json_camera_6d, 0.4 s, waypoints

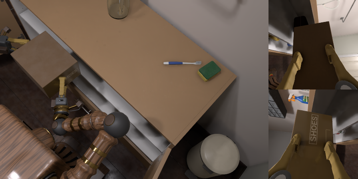R -330 -23 1112, -9 -87 48, -16 49 86, 66. L -526 -207 1178, 99 11 12, 16 -49 -85, 65. Camera 1846, 7 -42 -91
{"right": {"position": [-0.330, -0.023, 1.112], "rotation": [0.982, -0.003, 0.188, -0.162, 0.492, 0.855], "gripper": 0.066}, "left": {"position": [-0.526, -0.207, 1.178], "rotation": [0.037, -0.862, 0.505, 0.164, -0.493, -0.854], "gripper": 0.065}}

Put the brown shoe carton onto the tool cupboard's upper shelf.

{"right": {"position": [-0.340, 0.012, 1.235], "rotation": [0.981, -0.016, 0.193, -0.161, 0.490, 0.857], "gripper": 0.066}, "left": {"position": [-0.518, -0.156, 1.299], "rotation": [0.049, -0.864, 0.501, 0.161, -0.488, -0.858], "gripper": 0.064}}
